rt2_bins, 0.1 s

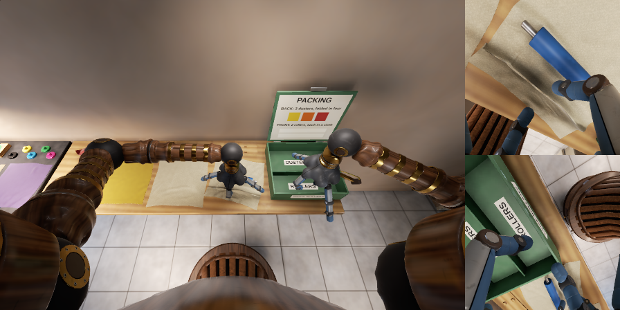R 416 -317 190, 0 0 -100, -25 97 0, 49, tips 0 -34 179, 146 0 157, 0 34 179, -143 0 160. L 469 1 57, 0 0 -100, 98 -21 0, 47, tips 0 34 178, 146 0 157, 0 -33 179, -146 0 157. Base. Head 0 56. Camera 107 -2 873, 56 0 -83, 0 -100 0

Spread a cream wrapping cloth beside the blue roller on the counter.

0 128 128 128 128 128 128 191 128 128 128 128 128 128 128 128 128 128 128 128 127 128 126 128 129 128 211 128 127 128 128 128 128 128 129 128 128 128 128 128 128 128 128 128
